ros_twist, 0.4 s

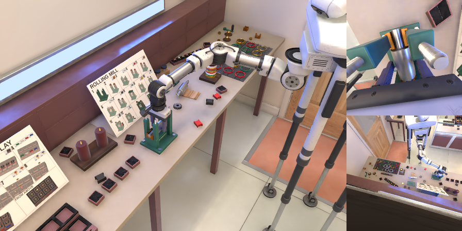R 825 220 95, 0 0 -100, 93 -37 0, 54. Base. Camera 518 1251 1110, 17 -73 -66, -97 -22 0

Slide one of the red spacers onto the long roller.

twist: {linear: {x: 0.001, y: 0.001, z: 0.015}, angular: {x: 0.00, y: 0.00, z: 0.00}}
gripper: {position: 0.054}
cmd_vel: {linear: {x: 0.000, y: 0.000}, angular: {z: 0.000}}
